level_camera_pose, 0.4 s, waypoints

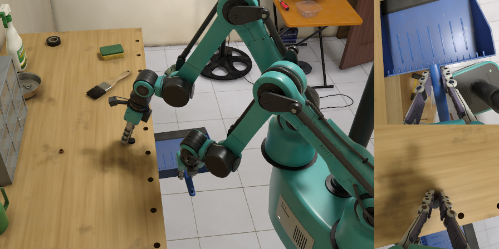R -188 1031 1102, -31 95 10, 28 -1 96, 13. L 15 1139 1030, -8 93 37, 98 0 20, 20. Camera 1933, 1 66 75, 100 -2 0
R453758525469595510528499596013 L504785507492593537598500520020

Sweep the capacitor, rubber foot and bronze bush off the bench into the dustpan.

R456758523469595498495500600013 L504785507492593537598500520000
